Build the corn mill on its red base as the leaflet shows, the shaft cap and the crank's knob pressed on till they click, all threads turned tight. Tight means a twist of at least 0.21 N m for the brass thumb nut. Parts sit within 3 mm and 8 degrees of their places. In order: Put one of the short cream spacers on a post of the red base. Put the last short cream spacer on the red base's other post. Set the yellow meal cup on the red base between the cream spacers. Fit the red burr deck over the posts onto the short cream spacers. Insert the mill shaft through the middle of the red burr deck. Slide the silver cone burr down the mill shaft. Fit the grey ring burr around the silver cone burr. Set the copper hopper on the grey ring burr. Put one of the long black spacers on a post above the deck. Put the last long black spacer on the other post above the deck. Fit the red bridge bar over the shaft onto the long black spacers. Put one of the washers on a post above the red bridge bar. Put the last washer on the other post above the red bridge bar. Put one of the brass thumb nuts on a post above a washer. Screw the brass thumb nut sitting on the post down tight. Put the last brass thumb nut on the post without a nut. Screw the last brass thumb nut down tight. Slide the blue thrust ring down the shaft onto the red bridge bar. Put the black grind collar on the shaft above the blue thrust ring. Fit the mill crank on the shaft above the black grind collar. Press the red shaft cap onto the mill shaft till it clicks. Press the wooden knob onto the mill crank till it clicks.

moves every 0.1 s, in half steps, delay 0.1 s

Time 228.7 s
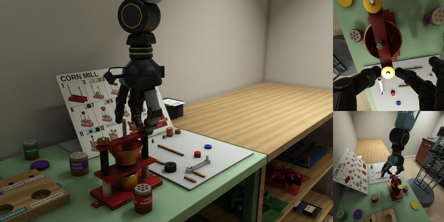C517 R486566443500600500447500585027t500473674i530595676m500523676r470595676e532393420

hold
Rt500496502i500530481m500502502r500530481
Rm500499502
Rm500498501
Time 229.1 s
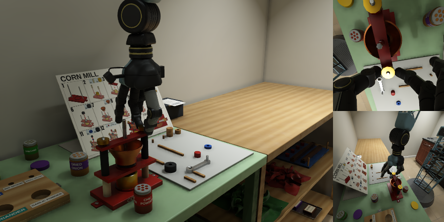C517 R486566443500600500447500585028t500472674i530603673m500524677r470603673e532393420

Rm500495500
Rt500512497i500500499m500482494r500500499
Rt500526491i500496503m500464482r500497503
Rt500536483i500493506m500450467r500493506
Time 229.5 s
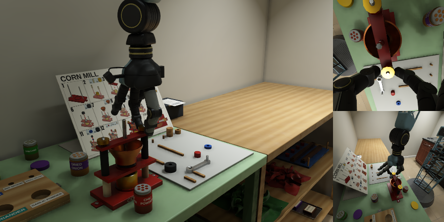C517 R486566443500600500447500585026t500472675i530623659m500521678r470623659e532393420

R502498499t500533484i500494505m500452468r500492506
R502498499500498500500t500534484i500495504m500450468r500492506
R502498499500484500500t500533484i500495504r500493505
R502498499500466500500i500495503r500493505
